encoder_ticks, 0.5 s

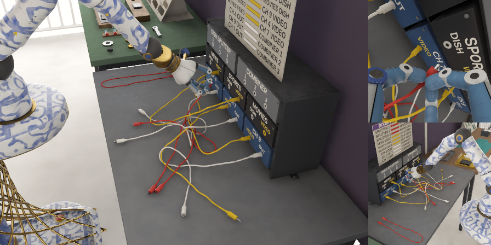R joints 12 40 9 105 22 -15 28, 709 -67 964, 76 -10 -65, 28 -84 46, 3, tips 0 -14 134, 2 1 127, -9 8 133. Torso joints 571. Base. Camera 318 -1071 1628, 23 76 -60, 96 -29 -1
2187,2501,2152,3240,2303,1874,2367,3,0,-14,134,2,1,127,-9,8,133,571,0,0,2048

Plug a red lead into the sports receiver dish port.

2307,2596,2285,3152,2177,1860,2407,0,0,-5,127,8,5,133,-4,-3,126,571,0,0,2048
